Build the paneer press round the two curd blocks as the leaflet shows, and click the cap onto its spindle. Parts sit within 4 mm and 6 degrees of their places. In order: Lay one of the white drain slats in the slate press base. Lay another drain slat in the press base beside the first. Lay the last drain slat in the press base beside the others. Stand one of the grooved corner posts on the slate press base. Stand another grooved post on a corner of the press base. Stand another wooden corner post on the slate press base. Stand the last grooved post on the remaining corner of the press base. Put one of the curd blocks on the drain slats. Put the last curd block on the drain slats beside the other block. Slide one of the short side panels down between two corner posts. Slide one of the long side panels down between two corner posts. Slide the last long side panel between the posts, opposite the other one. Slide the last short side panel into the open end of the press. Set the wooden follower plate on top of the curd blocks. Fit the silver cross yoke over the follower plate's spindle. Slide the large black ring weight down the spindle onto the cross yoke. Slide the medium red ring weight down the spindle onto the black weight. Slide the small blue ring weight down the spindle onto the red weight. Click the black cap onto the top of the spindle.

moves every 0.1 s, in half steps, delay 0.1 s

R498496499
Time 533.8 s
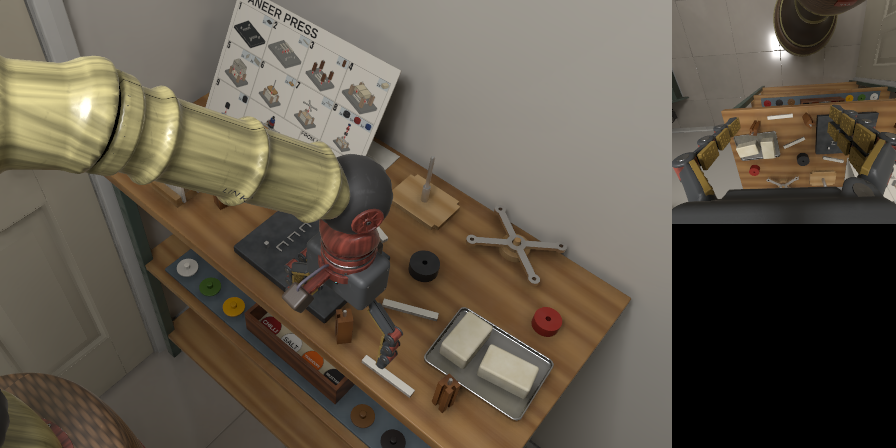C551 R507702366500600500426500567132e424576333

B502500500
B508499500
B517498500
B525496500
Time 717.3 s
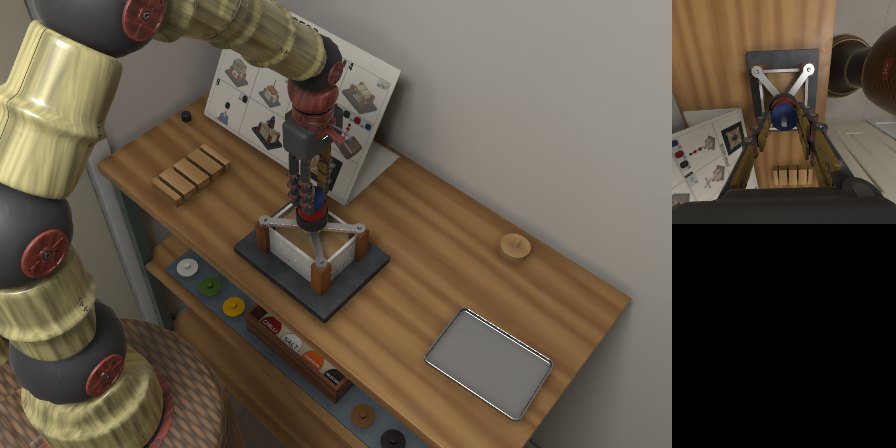C551 R495723445500600500435500424039e449585380

hold
R500498497
R500498497500500500512
hold
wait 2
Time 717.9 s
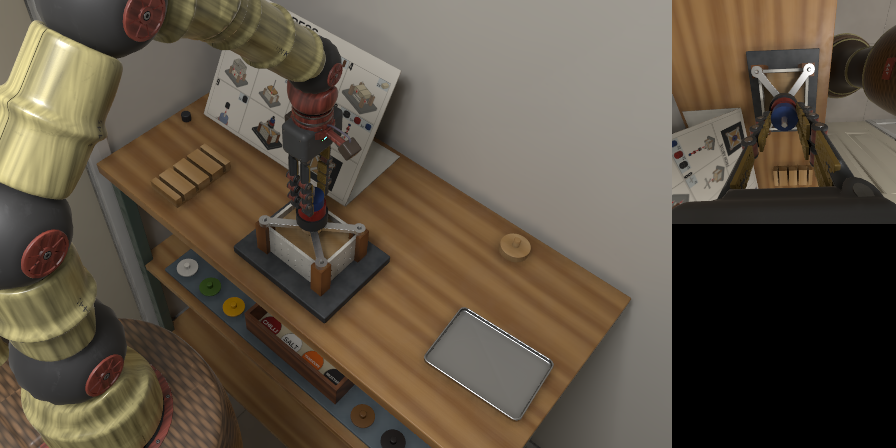C551 R495723445501600500435500424039e449585380

hold
R500498497
hold
hold
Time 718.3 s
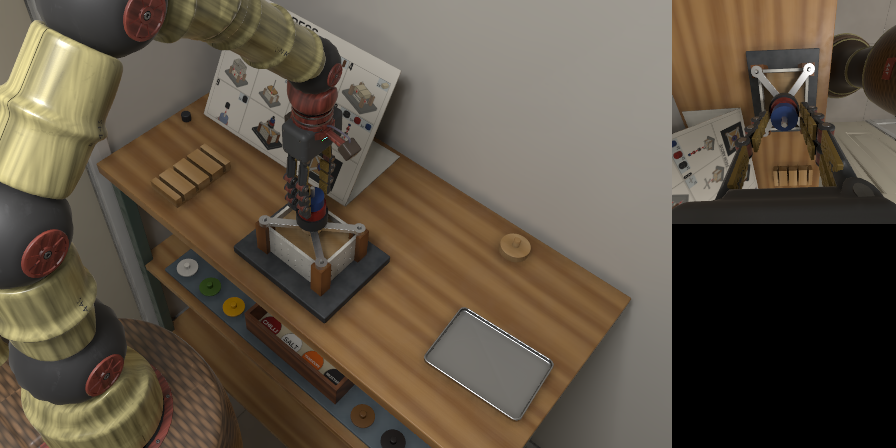C551 R495724445501600500435500424052e449585380

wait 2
R500476497
R498458499500500500490
R491454513
R475466527
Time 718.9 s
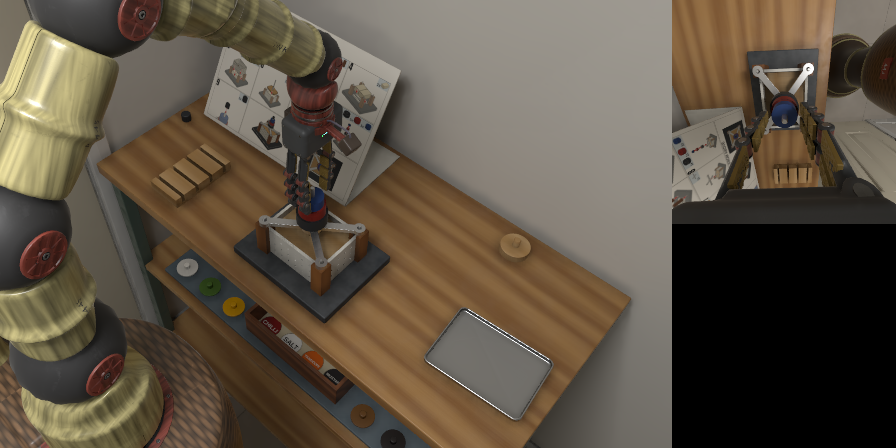C551 R495720446501600500435500424052e448584378

R458482554
R442498572502500501500
R433512585
R431518588503500502500
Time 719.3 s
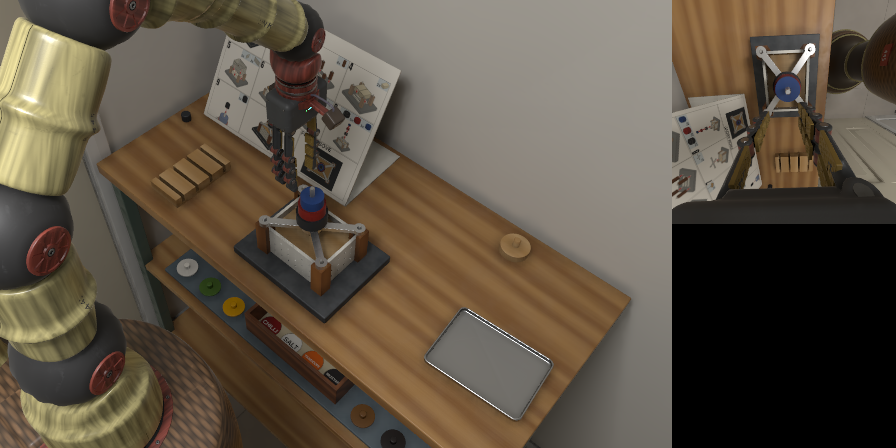C551 R487716456501600499435500424044e446584382

R429522587
R427526586503500502500
R429528587505500504500
R429530587
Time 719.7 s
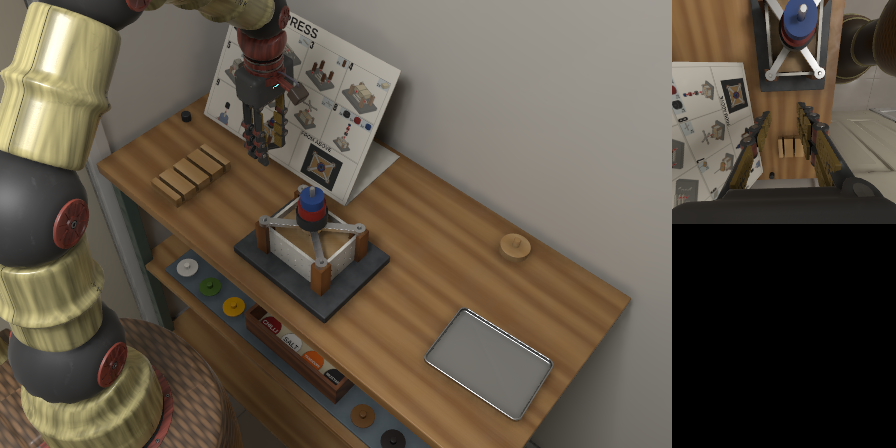C551 R473721474500600500435500424042e443589394

R432530586505500504500
R430532585
R430534585504500505500
R430536585
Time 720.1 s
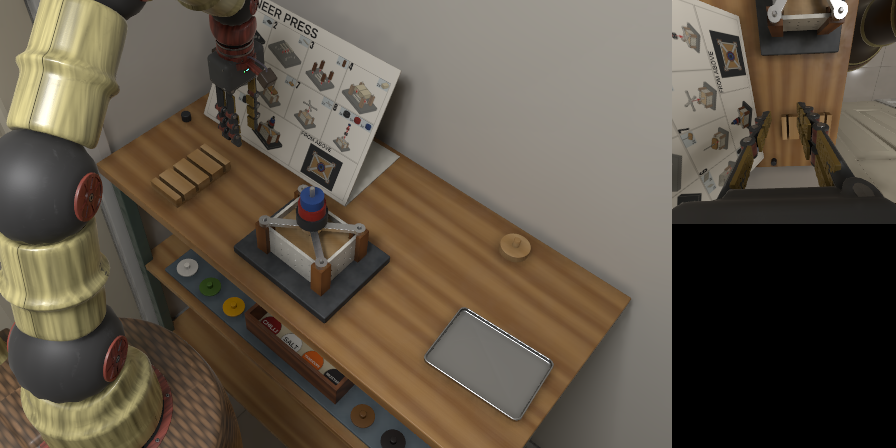C551 R458728493499600501435500424042e440597408

R432536586505500504500
R432538586
R431538584505500504500
R431540584
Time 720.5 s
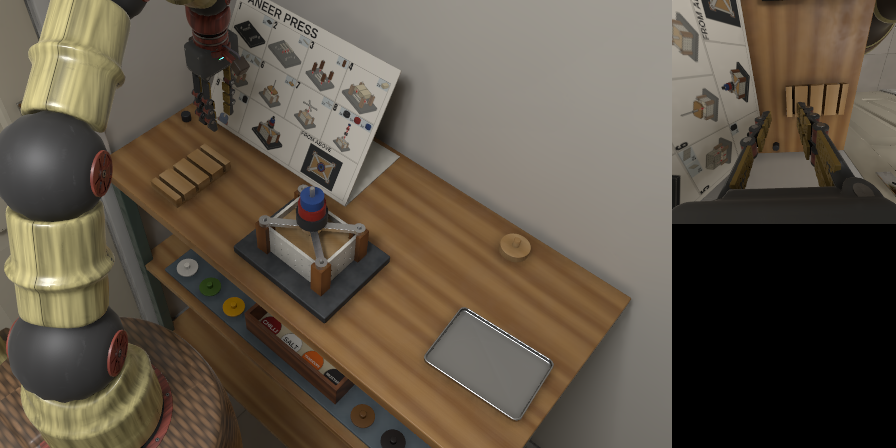C551 R444736511497600502435500424042e435607422

R433540585
R434544583
R438544578506500502500
R445542569
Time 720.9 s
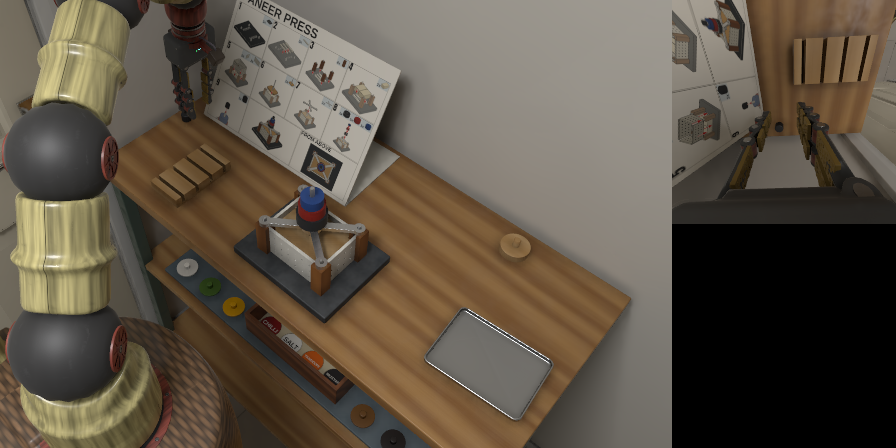C551 R430745529496600502435499424042e429622435

R460534548
R478524531
R491512513
hold
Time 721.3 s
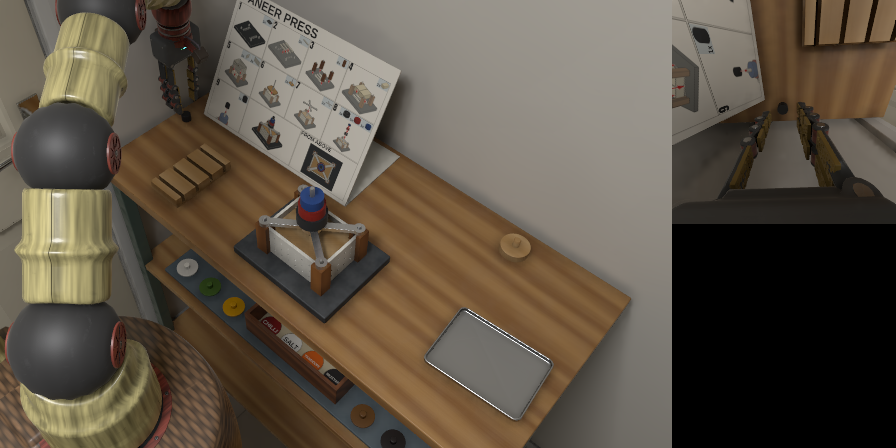C551 R421753540496600504435500424042e425634443

R500496497502500501500
hold
R500500497
R501514498
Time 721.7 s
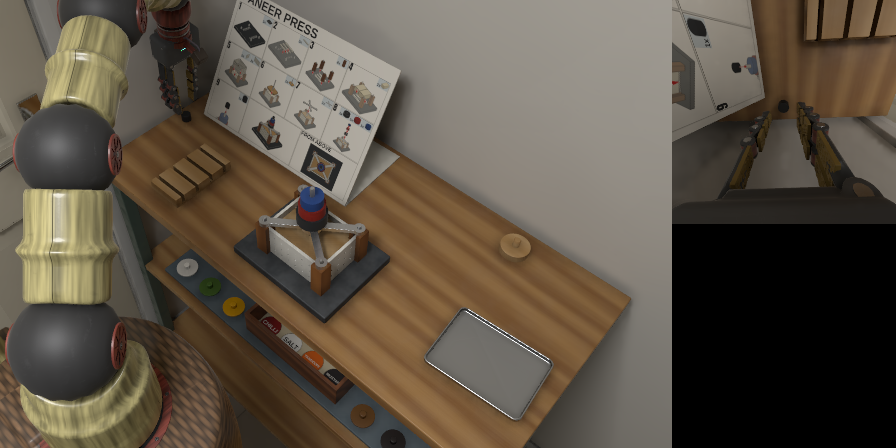C551 R421754541495600504435500424042e425634443

R502530497
R502542497
R501538498500500500468
R500528497
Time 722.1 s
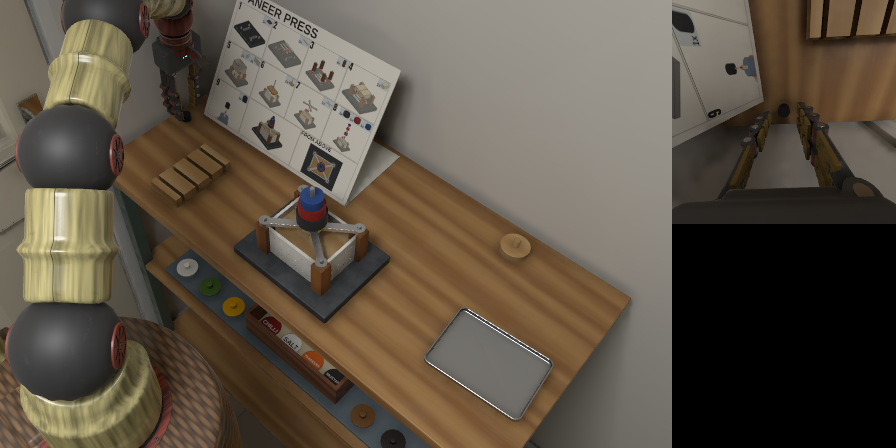C551 R421760541495600504435500424042e425638445

R501514496
R501502496
R501498496
hold
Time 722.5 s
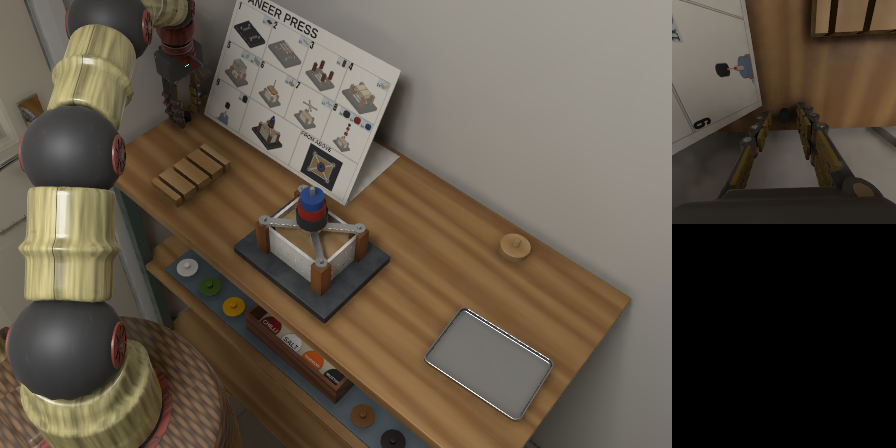C551 R421764541495600504435500424040e425641446

hold
hold
hold
R502484494
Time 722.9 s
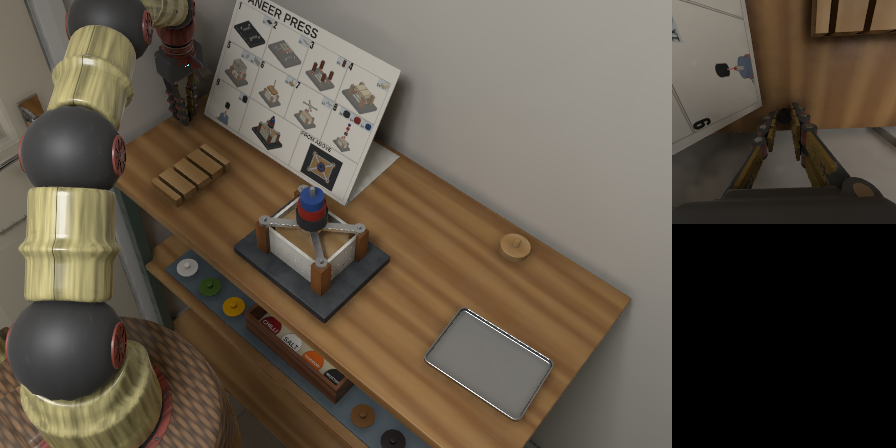C551 R421764541495600504435500424020e425641446

R507470488
R518458471
R533454452
R547448435
